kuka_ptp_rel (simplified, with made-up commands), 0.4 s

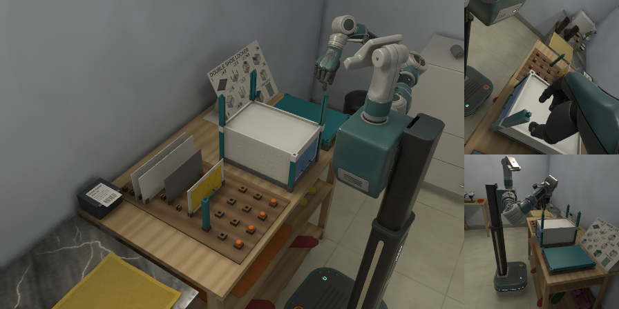R joints 82 81 -50 117 135 -95 -47, 334 -241 1158, 0 1 -100, -9 100 1, 23, tips 15 20 124, 15 73 126, 7 43 74, -10 40 66, -22 39 59. Torso joints 692. Base. Camera -304 1093 2010, 49 -59 -64, -77 -64 0

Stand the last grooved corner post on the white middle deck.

PTP_REL {A1 0.80, A2 -0.81, A3 0.67, A4 -0.65, A5 0.38, A6 -1.03, A7 1.11}
GRIP(23.2)
